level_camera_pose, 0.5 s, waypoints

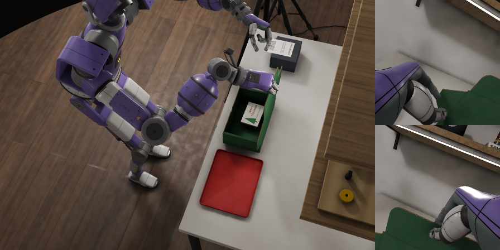R 177 1356 900, 43 89 12, 87 -38 -31, 0, tips 15 37 125, 17 52 126, 6 44 74, -10 40 66. L 163 1418 1127, 0 50 -87, -100 1 0, 10, tips 15 -29 124, 15 -64 125, 6 -44 74, -10 -40 66. Base. Camera 1654, -8 87 49, 100 9 0
R544839475543589512587462469000t500500500i500500500m500500500r500500500 L541855532500550413400501500010t500500500i500500500m500500500r500500500 B500500500

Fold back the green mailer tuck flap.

R544840475543589512587462469000t502522491i503482492m500500495r500500495 L541855532500550414400500500010
